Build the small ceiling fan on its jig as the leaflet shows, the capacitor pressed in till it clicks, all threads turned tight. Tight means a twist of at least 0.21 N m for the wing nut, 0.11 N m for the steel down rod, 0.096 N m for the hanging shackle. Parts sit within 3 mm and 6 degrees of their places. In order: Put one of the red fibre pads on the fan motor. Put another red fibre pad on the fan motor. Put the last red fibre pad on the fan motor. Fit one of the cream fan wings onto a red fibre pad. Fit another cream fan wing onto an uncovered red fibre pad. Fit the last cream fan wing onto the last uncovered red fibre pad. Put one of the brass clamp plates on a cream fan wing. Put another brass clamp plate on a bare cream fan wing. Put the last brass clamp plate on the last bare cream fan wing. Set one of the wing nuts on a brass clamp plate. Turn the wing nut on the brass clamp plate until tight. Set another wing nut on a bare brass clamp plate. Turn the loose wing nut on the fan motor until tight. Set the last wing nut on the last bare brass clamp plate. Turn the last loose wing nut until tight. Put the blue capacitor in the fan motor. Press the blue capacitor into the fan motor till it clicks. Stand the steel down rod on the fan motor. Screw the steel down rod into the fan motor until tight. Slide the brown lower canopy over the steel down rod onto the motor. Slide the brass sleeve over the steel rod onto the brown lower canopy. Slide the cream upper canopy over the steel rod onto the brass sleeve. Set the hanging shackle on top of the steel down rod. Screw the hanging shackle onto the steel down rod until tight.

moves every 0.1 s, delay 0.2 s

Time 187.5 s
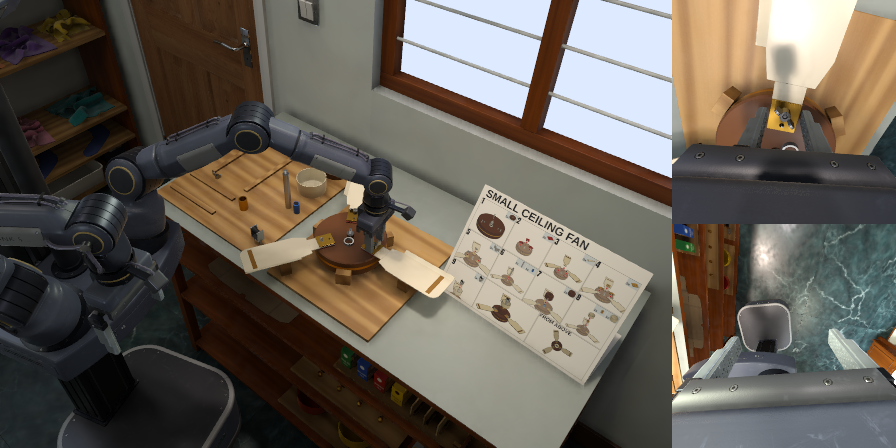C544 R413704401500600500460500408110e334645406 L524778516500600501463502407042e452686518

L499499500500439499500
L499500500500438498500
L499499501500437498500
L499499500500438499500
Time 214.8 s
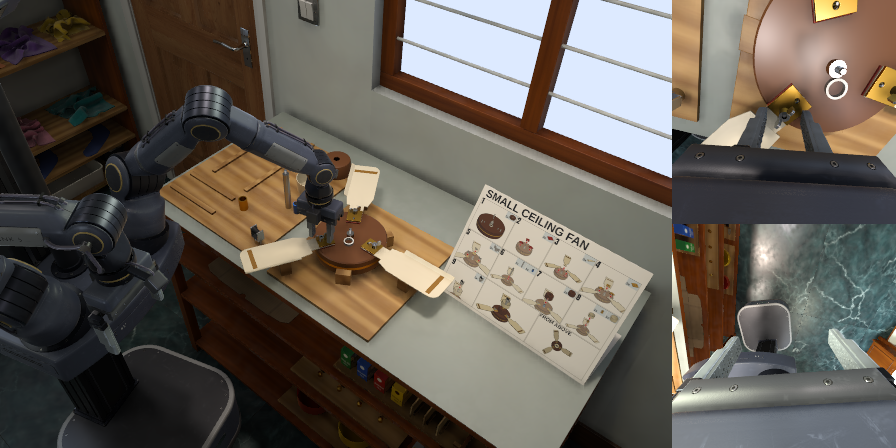C544 R413704401500600500460500408110e334645406 L489777523500600499599500486042e433669499

L500499501500462500460
L499499501500485500460
L499500501500498500463
hold
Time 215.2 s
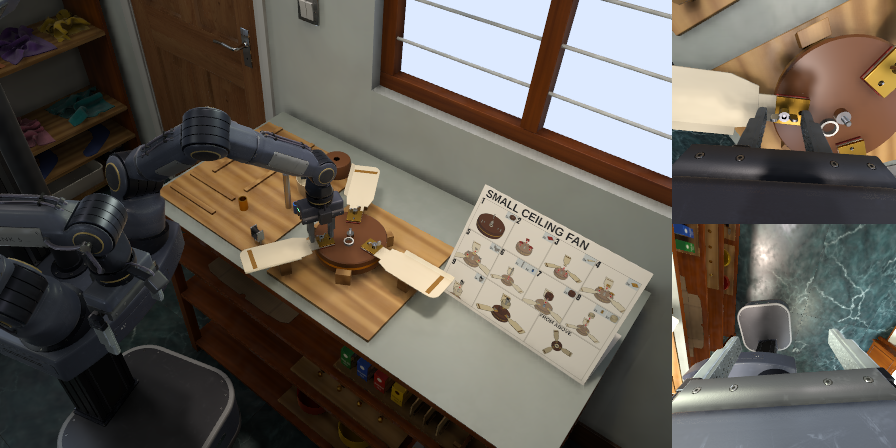C544 R413704401500600500460500408110e334645406 L489777523500600499592500540033e433672492

hold
L499500501500504500500
L499500501500525500500
L499500501500547500500
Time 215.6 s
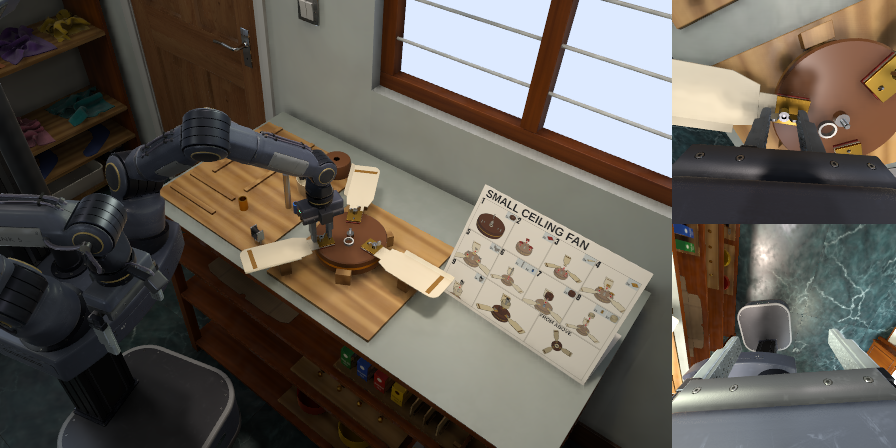C544 R413704401500600500460500408110e334645406 L489777523500600499592500538032e433672493

L499500501500559499500
L499500500500563499500e500489522
L499500500500562499500
L499500500500563499500
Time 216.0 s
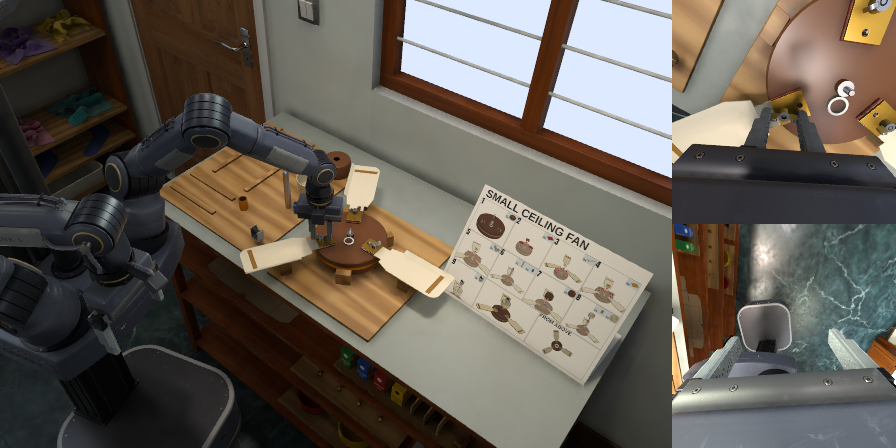C544 R413704401500600500460500408110e334645406 L489777523500600499588500453032e433667501

L499500500499562499500
L499500500499561500500
L499500500499561500500
L499500500499562499500e501496522
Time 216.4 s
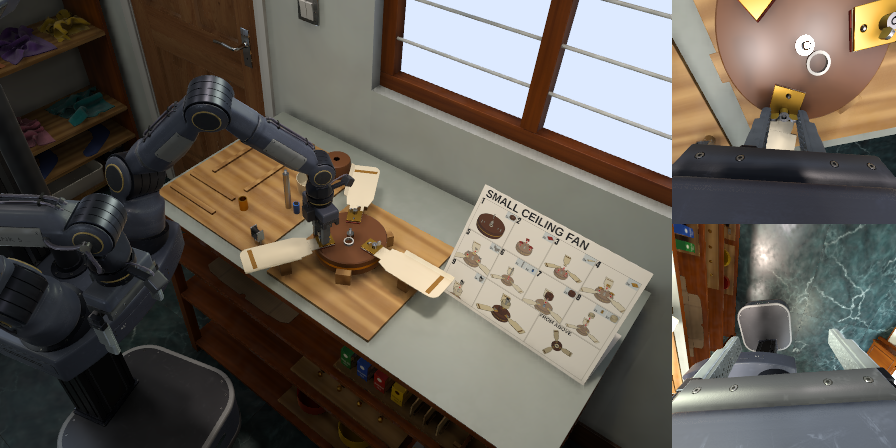C544 R413704401500600500460500408110e334645406 L489777523500600500530500405032e434664512

L499500500499562499500
L499500500499561500500
L499500500500561500500
L499500500500557500510
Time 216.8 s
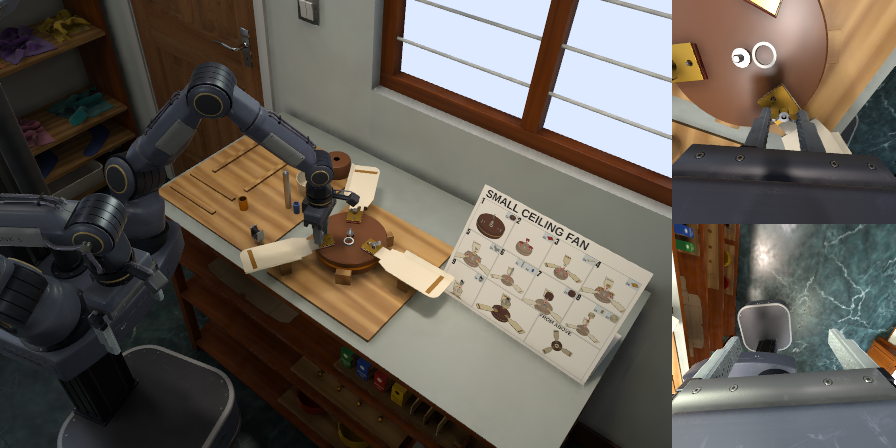C544 R413704401500600500460500408110e334645406 L489777523500600499444500417032e434662521

L499499500499538500500
L499499500499516500500
hold
hold
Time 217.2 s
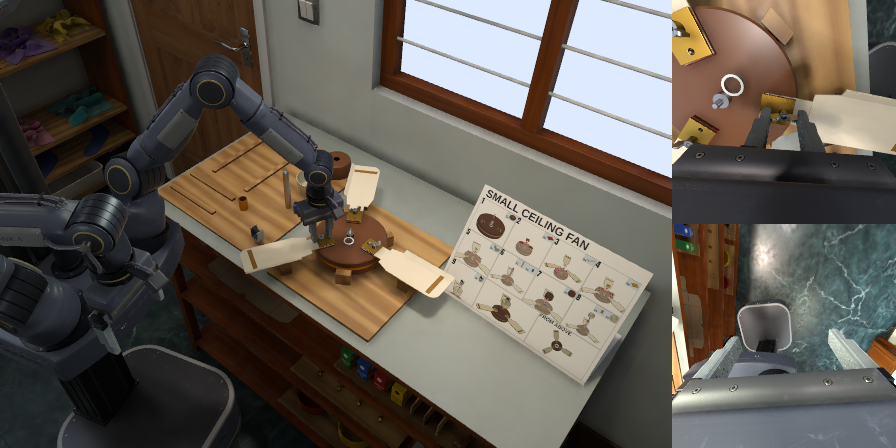C544 R413704401500600500460500408110e335645406 L489777523500600499408499460042e434662527

hold
hold
L499500501500475500500
L499500501500450500500
L499499500500439500500e499501474
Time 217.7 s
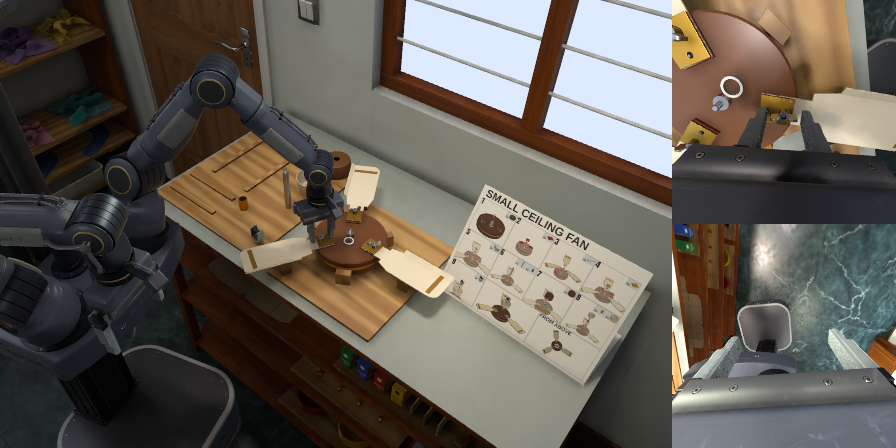C544 R413704401500600500460500408110e334645406 L489777523500600499414499449042e434662527

L499499500500439500500
L499499500500437501500
L499499500500437501500
L499499500500439501500
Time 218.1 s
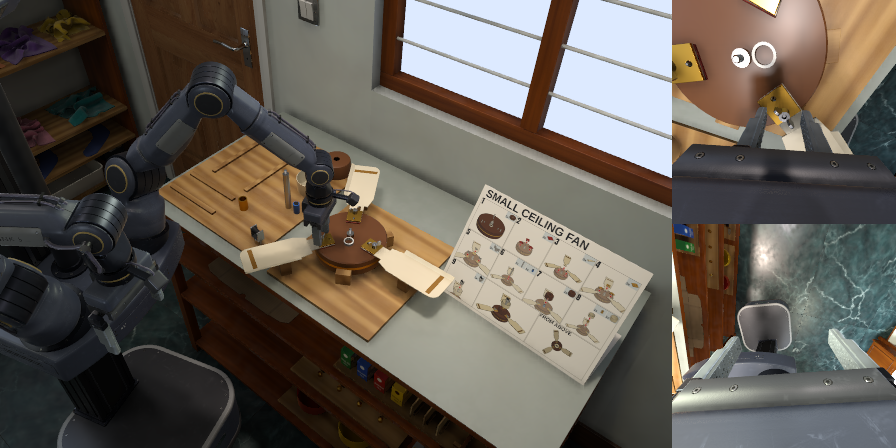C544 R413704401500600500460500408110e334645406 L489777523500600499486499401042e434663516

L499500500500438500500
L499500500500439500500
L499499500500437501500e500511471
L499499500500438501500
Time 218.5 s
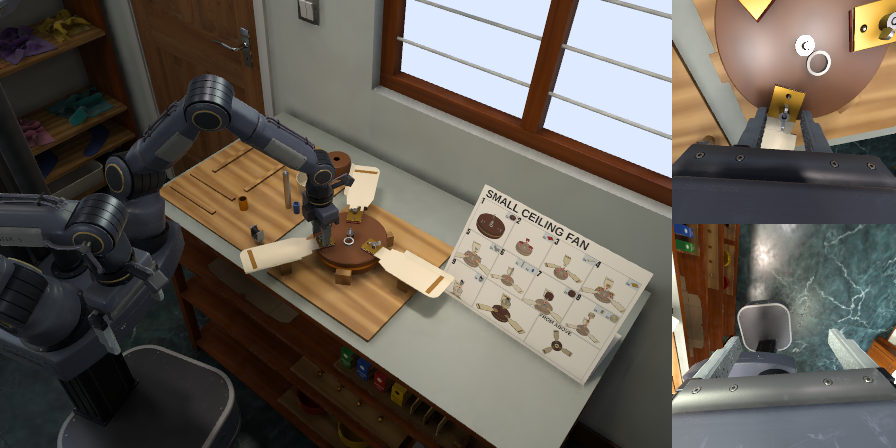C544 R413704401500600500460500408110e334645406 L489777523500600499568499427042e434665507

L499499500500438500500
L499500501500437500500
L499500501500443500460
L499500501500463500460
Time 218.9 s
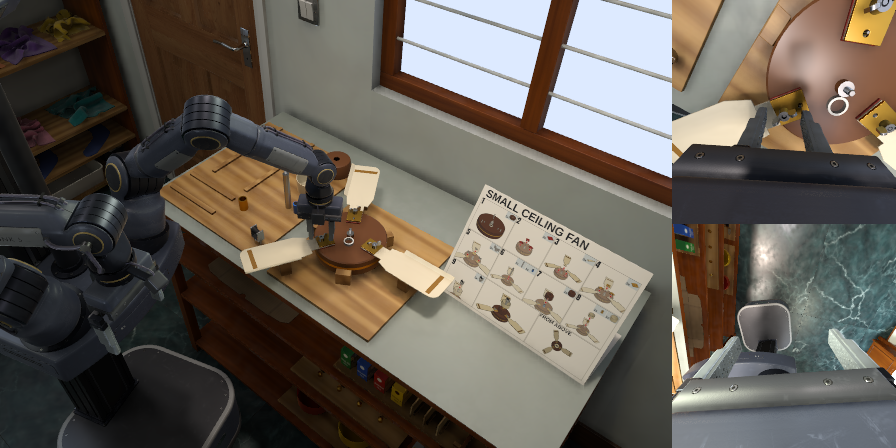C544 R413704401500600500460500408110e334645406 L489777523500600499600500508042e433670496

L499499500500485500460
L499499501500498500465
L499499501500505500500
L499499501500525500500e501497506
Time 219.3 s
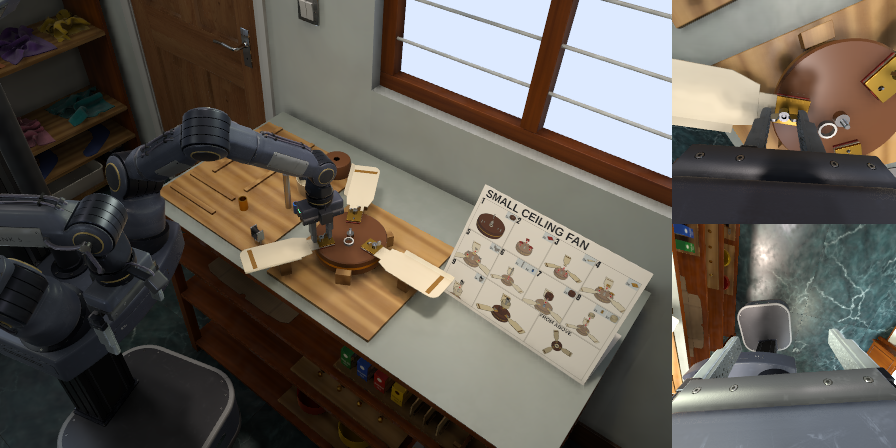C544 R413704401500600500460500408110e334645406 L489777523501600499592500540032e433672493

L499499501500547500500
L499499501500559500500
L499499501500561500500
L499499501500562499500
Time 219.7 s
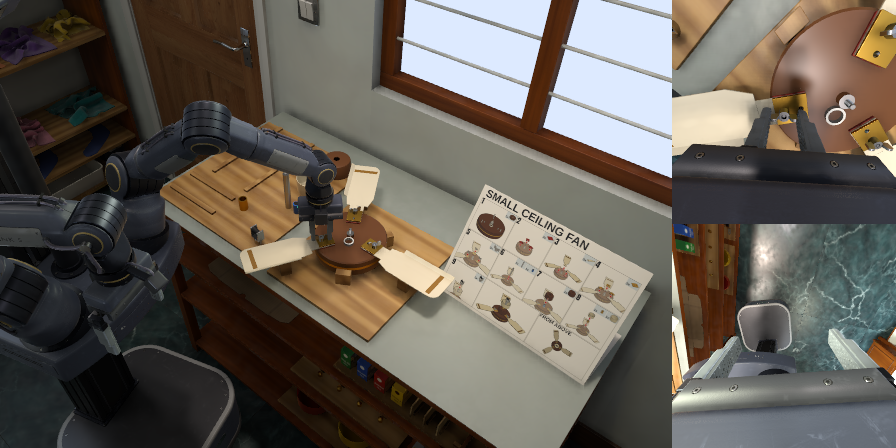C544 R413704401500600500460500408110e334645406 L489777523500600499597500475032e433669498

L499499501500563499500
L499499500500563499500
L499499500499562500500e501494523
L499499500499562500500
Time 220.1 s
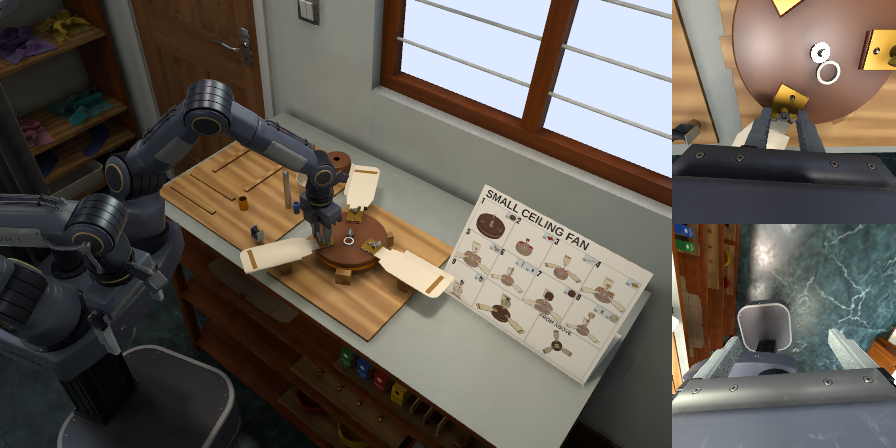C544 R413704401500600500460500408110e334645406 L489777523500600500550500414032e434664509

L499499500499561499500
L499499500499562499500
L499499500499562500500
L499499500500563500500
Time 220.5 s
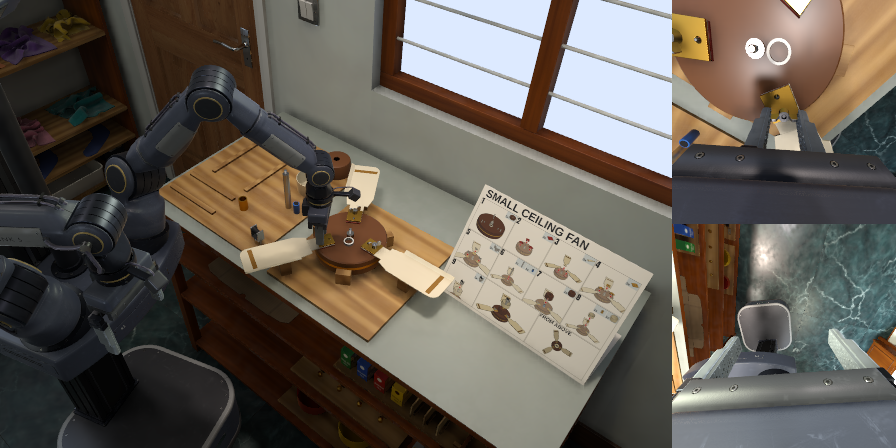C544 R413704401500600500460500408110e334645406 L489777523500600499454499411032e434662519

L499499500500557500510e501500518
L499499500499537500500
L499499500499517499500
hold
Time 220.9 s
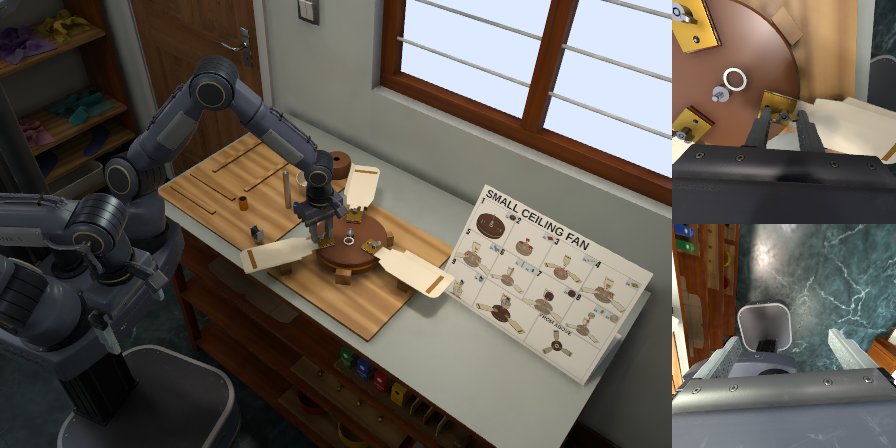C544 R413704401500600500460500408110e334645406 L489777523500600499410500457032e434662527

L499499500500500500500
hold
hold
hold
